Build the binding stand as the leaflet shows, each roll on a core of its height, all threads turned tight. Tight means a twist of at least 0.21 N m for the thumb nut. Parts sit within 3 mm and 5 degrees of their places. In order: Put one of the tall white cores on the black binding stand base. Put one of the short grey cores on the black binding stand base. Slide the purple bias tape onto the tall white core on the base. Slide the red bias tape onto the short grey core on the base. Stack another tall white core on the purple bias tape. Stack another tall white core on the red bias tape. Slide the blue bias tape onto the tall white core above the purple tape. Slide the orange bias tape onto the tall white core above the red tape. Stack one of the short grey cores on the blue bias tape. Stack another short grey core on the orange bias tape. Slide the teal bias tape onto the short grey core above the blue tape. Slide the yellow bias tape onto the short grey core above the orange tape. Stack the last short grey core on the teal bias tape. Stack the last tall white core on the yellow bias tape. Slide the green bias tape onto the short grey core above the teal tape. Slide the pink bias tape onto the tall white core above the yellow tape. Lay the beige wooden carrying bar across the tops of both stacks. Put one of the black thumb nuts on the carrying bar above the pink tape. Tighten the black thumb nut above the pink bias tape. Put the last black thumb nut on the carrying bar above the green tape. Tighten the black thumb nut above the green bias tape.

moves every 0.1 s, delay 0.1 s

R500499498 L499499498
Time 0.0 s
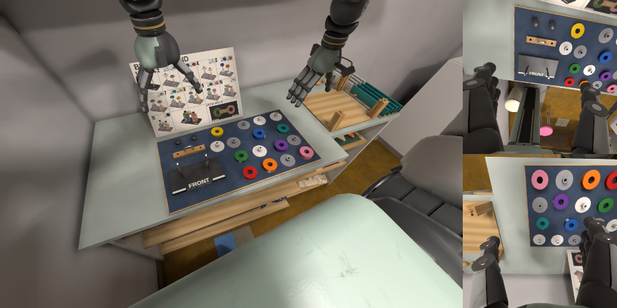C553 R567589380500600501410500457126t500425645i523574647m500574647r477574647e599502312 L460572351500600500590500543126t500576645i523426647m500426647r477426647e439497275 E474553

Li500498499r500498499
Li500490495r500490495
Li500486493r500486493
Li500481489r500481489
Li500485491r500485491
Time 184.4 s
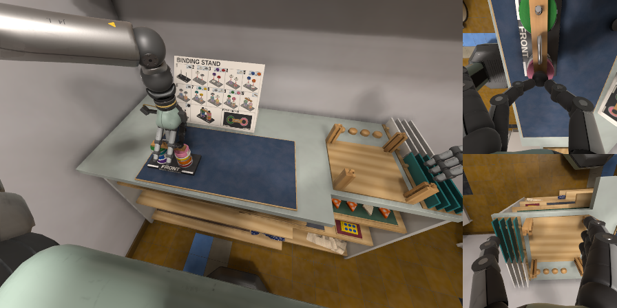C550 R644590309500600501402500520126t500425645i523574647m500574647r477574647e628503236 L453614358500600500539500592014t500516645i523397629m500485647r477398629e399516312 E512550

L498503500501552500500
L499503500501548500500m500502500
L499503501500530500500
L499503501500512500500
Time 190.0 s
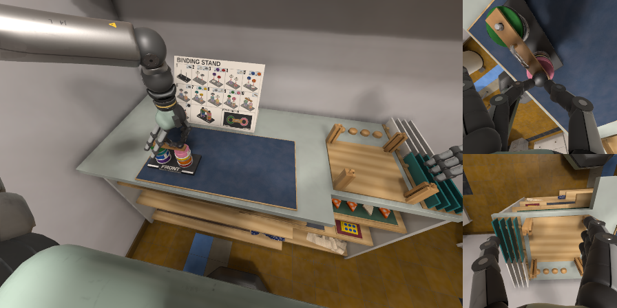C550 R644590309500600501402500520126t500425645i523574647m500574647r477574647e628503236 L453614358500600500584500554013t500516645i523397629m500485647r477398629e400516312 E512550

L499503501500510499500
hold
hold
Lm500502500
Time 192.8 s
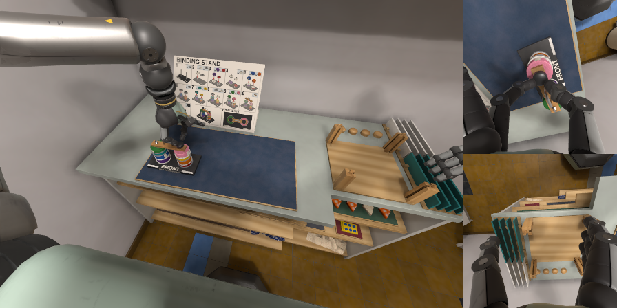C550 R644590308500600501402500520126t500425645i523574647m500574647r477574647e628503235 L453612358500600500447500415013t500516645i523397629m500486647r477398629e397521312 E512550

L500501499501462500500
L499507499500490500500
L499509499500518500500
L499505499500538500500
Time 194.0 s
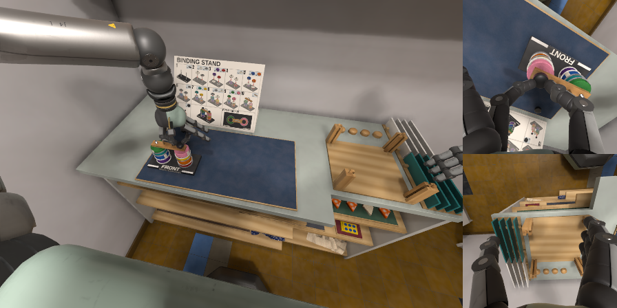C550 R644590309500600501402500520126t500425645i523574647m500574647r477574647e628503236 L453614358500600500400500500012t500516645i523397629m500486646r477398629e399516312 E512550

L499503500500553500500
L499503499500552500500m500499501
L499503499500552500500e501504502
L499503499500552500500
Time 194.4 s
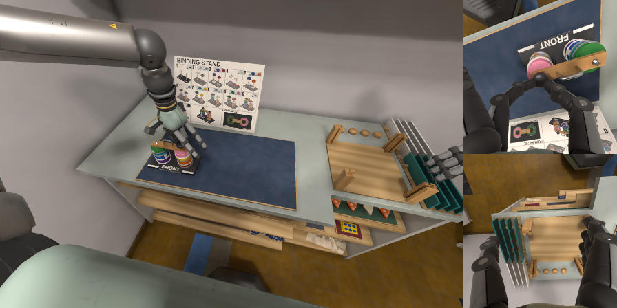C550 R644590309500600501402500520126t500425645i523574647m500574647r477574647e629503236 L453614358500600500423500564012t500515645i523397629m500486646r477398629e400516312 E512550

L498503499500552500500t500500501
L498503499500552500500m500500501e502501502
L497503499500552500500t500501501e499506503
L497503499501552500500
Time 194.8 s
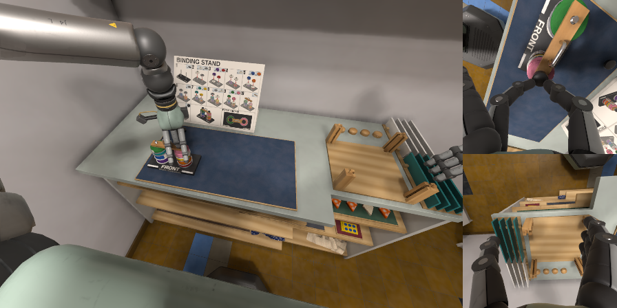C550 R644590309500600501402500520126t500425645i523574647m500574647r477574647e628503236 L453614358500600500489500599012t500515645i523397629m500485647r477398629e400516312 E512550

L497504499501552500500
L497504500501552501500t500501500
L497503501501552501500m500501501e502501502
L497504501500551500500t500501500e499507503
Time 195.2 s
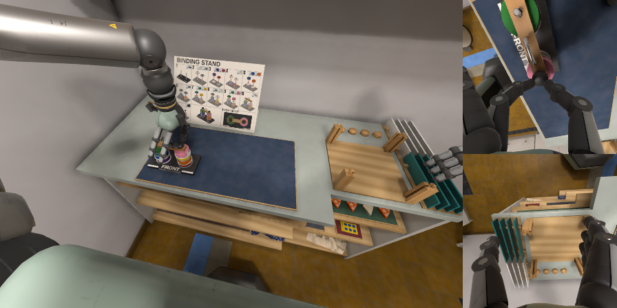C550 R644590309500600501402500520126t500425645i523574647m500574647r477574647e628503236 L453614358500600500570500571013t500516645i523397629m500485647r477398629e400516312 E512550

L498504501500542500500m500502501e499505502
L498504501501522500500
hold
Lm500501500
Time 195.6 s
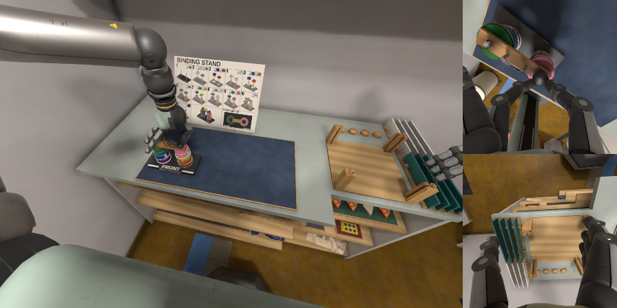C550 R644590309500600501402500520126t500425645i523574647m500574647r477574647e628503236 L453614358499600500595501532013t500516645i523397629m500486647r477398629e400517312 E512550

L499504502500501499500t500500499
hold
Lt500499499
L500501502t500503500m500498501
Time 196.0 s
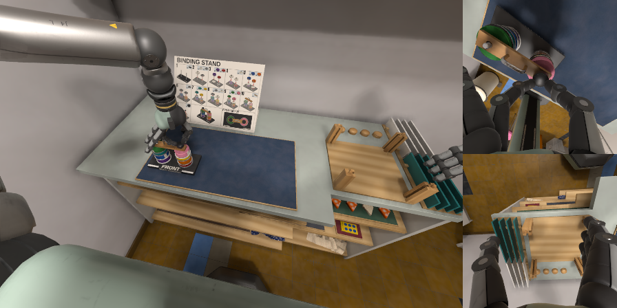C550 R644590309500600501402500520126t500425645i523574647m500574647r477574647e628503236 L453614358500600499595501531013t500517645i523397629m500486646r477398629e400517312 E512550

L500496502t500507500m500493501
L499493501501491500500t500510500m500488500
L499494499501471500500m500491500
L500497497500457499500m500495499
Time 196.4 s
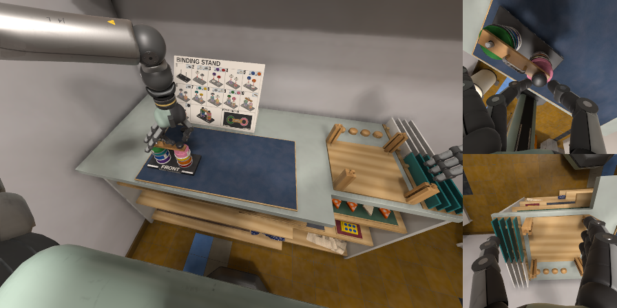C550 R644590308500600500402500520126t500425645i523574647m500574647r477574647e628503235 L453612358500600500591500542028t500523645i523397629m500478647r477398629e399516311 E512550

L499499498500452499500t500502500m500499500e499506502
L499500499500451500500
L500499500500451500500
L499500499500451500500
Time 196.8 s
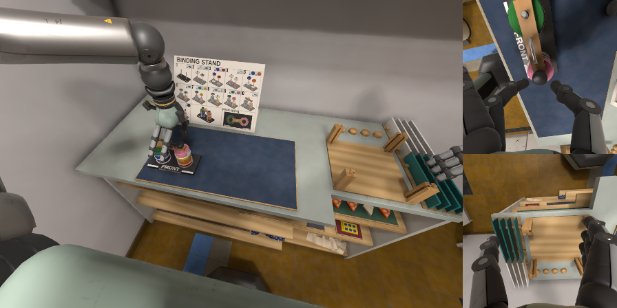C550 R644590308500600501402500520126t500425645i523574647m500574647r477574647e628503235 L453612358500600500530500595033t500526645i523397629m500475647r477398629e398520312 E512550

L499500499500451500500e501504503
L499499499500451500500
L500499499500451500500e504496501
L499501499500456500500
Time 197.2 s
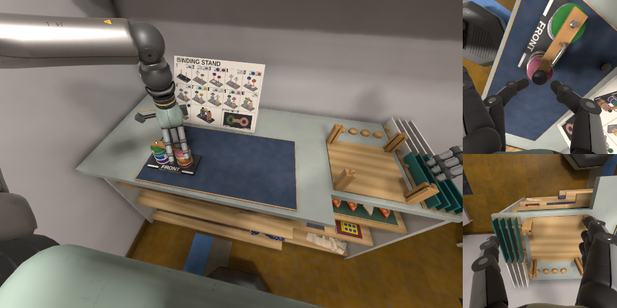C550 R644590308500600501402500520126t500425645i523574647m500574647r477574647e629503235 L453612358500600500466500594033t500526645i523397629m500475647r477398629e397521312 E512550

L500503499500469500500
L499505499500482500500
L499505500500493500500
L499503499
